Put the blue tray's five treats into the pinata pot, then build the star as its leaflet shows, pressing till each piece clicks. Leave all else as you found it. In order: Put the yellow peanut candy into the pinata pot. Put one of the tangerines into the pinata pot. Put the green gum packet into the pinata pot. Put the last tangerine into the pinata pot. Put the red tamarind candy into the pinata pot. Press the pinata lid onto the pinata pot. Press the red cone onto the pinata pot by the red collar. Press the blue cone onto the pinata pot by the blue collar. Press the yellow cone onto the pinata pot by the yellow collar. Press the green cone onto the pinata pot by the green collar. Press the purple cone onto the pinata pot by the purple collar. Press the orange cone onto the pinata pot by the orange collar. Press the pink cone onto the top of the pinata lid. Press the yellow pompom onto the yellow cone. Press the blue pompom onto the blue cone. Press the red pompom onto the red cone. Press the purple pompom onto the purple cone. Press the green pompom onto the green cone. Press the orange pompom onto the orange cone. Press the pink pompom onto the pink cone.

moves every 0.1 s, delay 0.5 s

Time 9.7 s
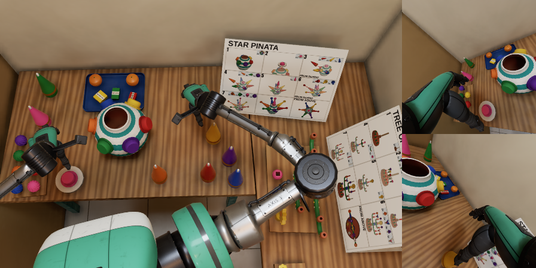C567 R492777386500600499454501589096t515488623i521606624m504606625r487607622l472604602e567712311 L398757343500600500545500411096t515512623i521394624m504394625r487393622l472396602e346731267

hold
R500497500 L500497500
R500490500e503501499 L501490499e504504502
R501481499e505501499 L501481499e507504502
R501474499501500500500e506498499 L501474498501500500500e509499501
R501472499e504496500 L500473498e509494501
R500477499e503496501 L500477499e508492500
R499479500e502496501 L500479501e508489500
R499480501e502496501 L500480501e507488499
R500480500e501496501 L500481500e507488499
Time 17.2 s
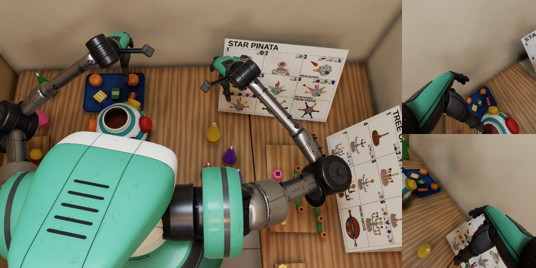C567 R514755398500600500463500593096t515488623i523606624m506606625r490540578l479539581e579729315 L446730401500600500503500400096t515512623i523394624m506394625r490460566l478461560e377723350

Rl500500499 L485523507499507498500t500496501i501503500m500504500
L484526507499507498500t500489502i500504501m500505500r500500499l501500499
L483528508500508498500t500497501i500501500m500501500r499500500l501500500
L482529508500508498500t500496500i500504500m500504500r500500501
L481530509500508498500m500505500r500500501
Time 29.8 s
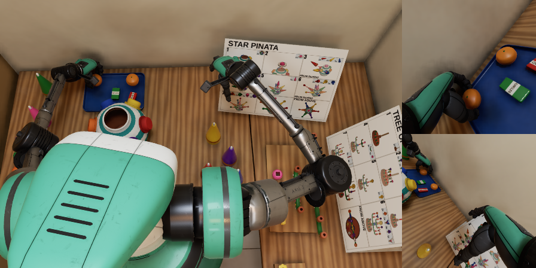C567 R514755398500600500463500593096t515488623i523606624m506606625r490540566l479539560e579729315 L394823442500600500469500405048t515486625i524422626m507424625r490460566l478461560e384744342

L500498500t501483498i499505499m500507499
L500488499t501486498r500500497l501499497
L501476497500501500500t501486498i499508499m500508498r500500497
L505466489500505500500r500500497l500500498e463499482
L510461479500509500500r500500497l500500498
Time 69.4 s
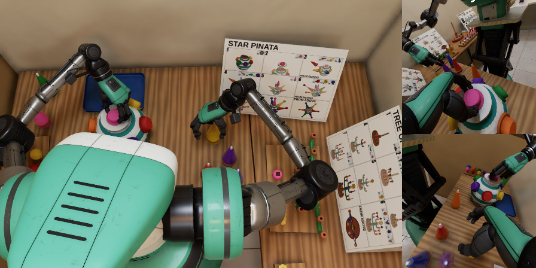C567 R506786365507594466400509503061t516511624i524587626m506586625r490540566l479539559e573740315 L429778382483595474416500555040t516481624i525426625m507427624r490457556l478459551e371732343

R496513488496486501500
R497509491496490501500
R497506494497494500500
R498503498499497500500
hold
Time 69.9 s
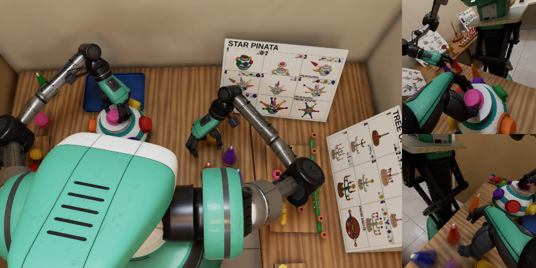C567 R504794355516590460405503470064t515508624i524587626m506586625r490540566l478539560e567746319 L429778382483595474416500555040t516481624i525426625m507427624r490457556l478459551e371732343

hold
R500500501
hold
hold
hold
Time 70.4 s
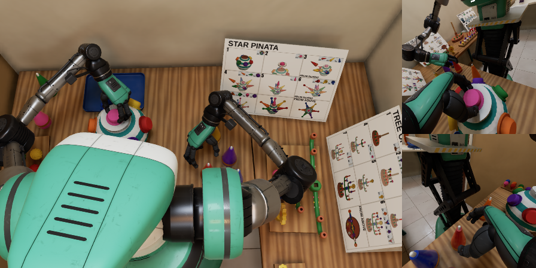C567 R502799350521588458411500455064t515508624i524587626m506586625r490540566l478539560e564749321 L429778382483595474416500555040t516481624i525426625m507427624r490457556l478459551e371732343

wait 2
R500501502
hold
R499500502
hold
R499501501
R500508499
R501517497
R502525495499500500500
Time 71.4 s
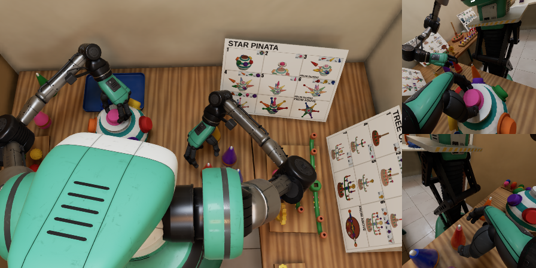C567 R503799351521588458411500455064t515508624i524587626m506586625r490540566l478539560e564749321 L429778382483595474416500555040t516481624i525426625m507427624r490457556l478459551e371732343

R502530494
R503530493
R504527493t500502500i500499500m500497500
R503521495t500505500i500497500m500495500
R502515496i500496500m500495500
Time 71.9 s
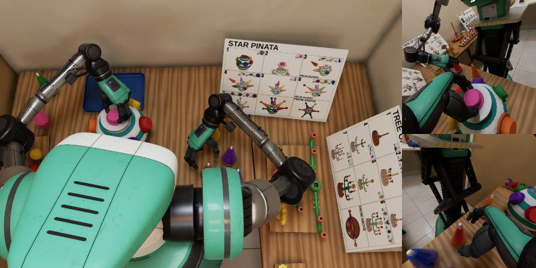C567 R503803350521588458411500455064t515508624i524587626m506586625r490540566l478539560e563750320 L429778382483595474416500555040t516481624i525426625m507427624r490457556l478459551e371732343

Rt500504500m500495500
R501502500t500504500i500496500m500495500
R500500501t500504500i500496500m500495500
Rt500504500i500496500m500495500
Rt500504500i500495500m500495500
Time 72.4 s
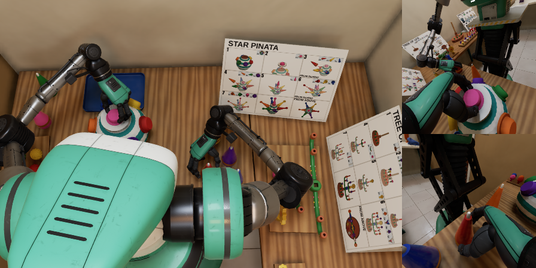C567 R504816346521588458411500455058t515510624i524585626m506583625r490540566l478539560e562753317 L429778382483595474416500555040t516481624i525426625m507427624r490457556l478459551e371732343

Rt500504500i500495500m500495500
Rt500499500i500494500m501500500
Ri500494500m500501500
Ri500494500
Rt500502500i500498500m500499500
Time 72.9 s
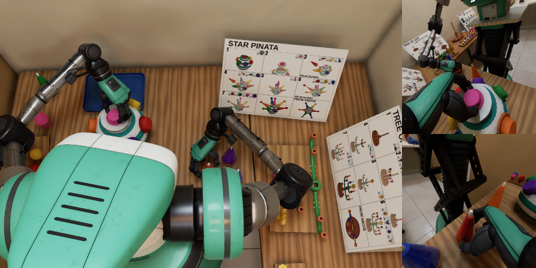C567 R505817346521588458411500455046t515516624i524579626m506575625r490540566l478539560e562753317 L429778382483595474416500555040t516481624i525426625m507427624r490457556l478459551e371732343

Rt500513498i500495498m500494498r500500498l501500498
Rt501523495i499491497m500490497r500500497l501500497
R499498501t502527493i498487496m500488496r500500497
R499488502500499501500t503525494r500500497l501500497
R497477504501498502500t503525494i498485497m499487497r500500497
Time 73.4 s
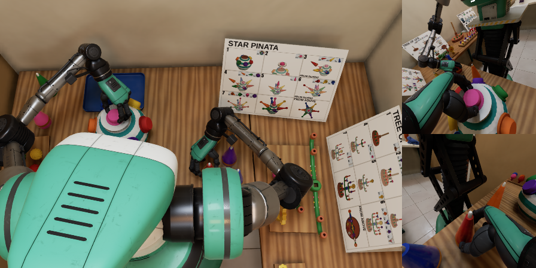C567 R505817346521588458411500455043t515515625i524571626m506575625r490540566l478539560e562753317 L429778382483595474416500555040t516481624i525426625m507427624r490457556l478459551e371732343

R493473509502496507500r500500497l501501498
R489474513503493511500r500500497l500500498
R487477516503491514500
R486480517504490516500t502526493m500489496r500501497l500500498
R485482518504491516500
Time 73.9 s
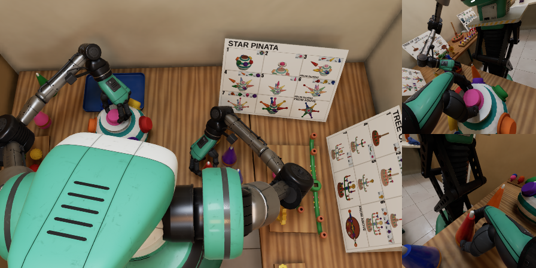C567 R504814346521589458411499454038t515519624i523571625m506572625r490540562l479539556e562753317 L429778382483595474416500555040t516481624i525426625m507427624r490457556l478459551e371732343

R485483518504491516500
R485482518504490516500r499501499l500501499
R486482518504490516500
R485482518504490516500e490498514
R485484518504490516500r500501499l500501499e491494516
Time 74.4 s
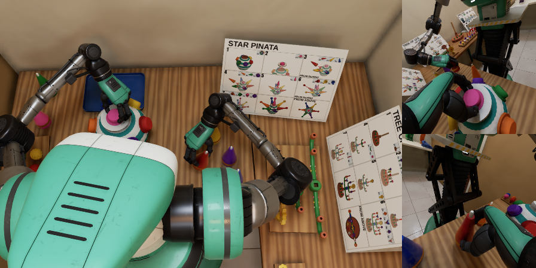C567 R498802353506594466420484442037t515519624i523570626m506571625r490540558l479539553e561751320 L429778382483595474416500555040t516481624i525426625m507427624r490457556l478459551e371732343

R486484518504491515500e492492517
R486483518504491515500e490493516
R486483518505490516500e489493517
R486483519505490516500e489491517
R486484520505491516500e488490518
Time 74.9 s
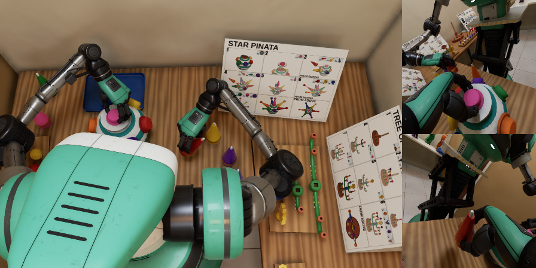C567 R490793362484595473438469428037t515519624i523570626m506571625r490541557l478540552e556752326 L429778382483595474416500555040t516481624i525426625m507427624r490457556l478459551e371732343

R486486523505492516500e486488519
R487489527505492517500e482490520
R487491530506493517500e479489520
R485497528505495515500e477489519
R483501525505496512500e476490516
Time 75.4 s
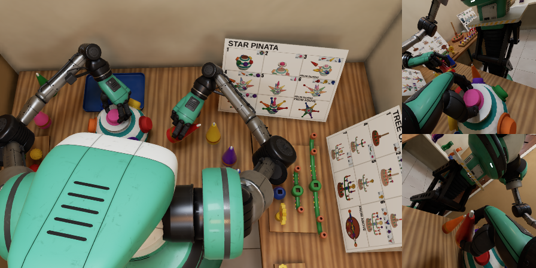C567 R482784371462589476462461416037t515519624i523570626m506571625r490542556l478541551e551748335 L429778382483595474416500555040t516481624i525426625m507427624r490457556l478459551e371732343

R483508514503498507500
R484511505502499503500
R490509501t502523495i499487496m500490496r500501499l500501500
Rt502518496i499489497m500492497
hold
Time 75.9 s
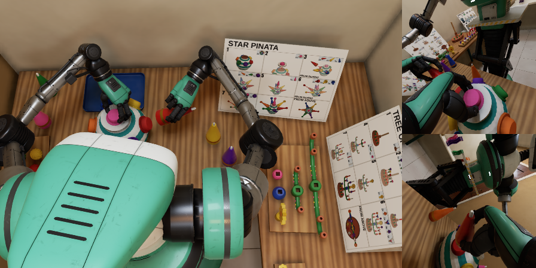C567 R474779384441577477483461409037t515519624i523571626m506572625r490542556l478541551e541742345 L429778382483595474416500555040t517481624i525426625m507427624r490457556l478459551e371732343

Ri499490498
hold
hold
R498508496500500501500
R497516491500500502500
R494519490500501502500
